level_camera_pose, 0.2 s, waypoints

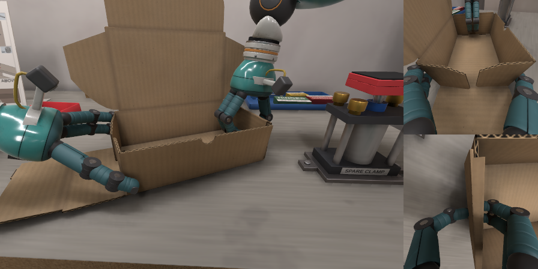R 81 182 356, -14 99 -8, -90 -16 -40, 6, tips 0 -11 126, 12 12 129, -12 12 130. L -123 158 268, 79 45 41, 41 11 -91, 126, tips 0 87 139, 12 -84 141, -12 -79 144. Base. Head -22 27. Camera 200, 0 45 89, 100 0 0
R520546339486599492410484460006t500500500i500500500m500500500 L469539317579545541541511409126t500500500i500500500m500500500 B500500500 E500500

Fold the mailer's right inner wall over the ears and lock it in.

R520545339480597490411477460000t500510495i500492496m500492496 L470540317579545541541511409126t500497502i500504502
